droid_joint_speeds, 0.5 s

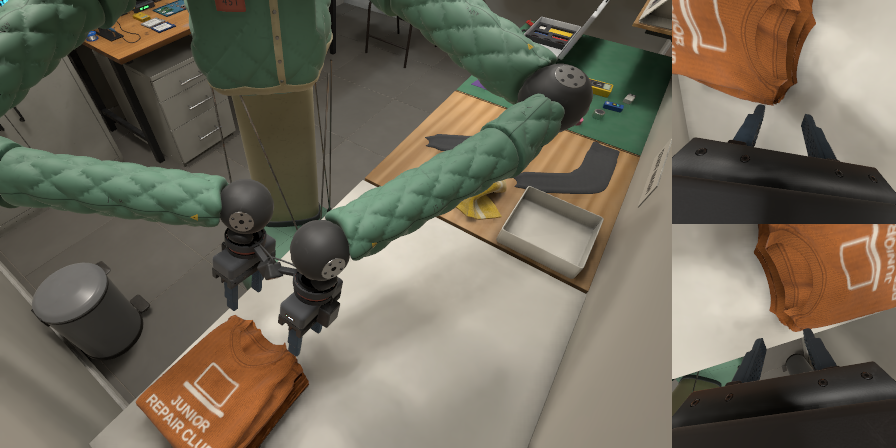R joints 80 31 -99 112 63 -89 36, 698 -48 933, 20 -18 -96, 71 -65 26, 53. L joints 76 37 -91 102 69 -69 -64, 797 64 933, 20 -17 -96, -72 65 -26, 52. Torso joints 773. Base. Camera 1085 87 1586, -64 7 -77, 11 99 0

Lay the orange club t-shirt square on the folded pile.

[0.13, -0.01, 0.11, 0.11, 0.22, -0.12, 0.05, 0.36, 0.15, 0.12, 0.05, 0.13, 0.18, -0.16, -0.03, 0.37, -0.001, 0.000, 0.000, 0.000]
